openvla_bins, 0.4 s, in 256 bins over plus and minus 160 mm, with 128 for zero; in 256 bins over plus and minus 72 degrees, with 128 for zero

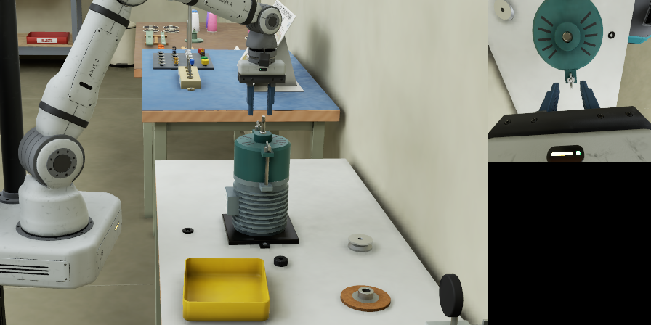R 39 -130 2005, -3 95 32, -99 1 -13, 36. Base. Camera 1531, 3 -95 -32

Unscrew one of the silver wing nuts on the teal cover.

125 152 137 127 131 128 17 128 128 128
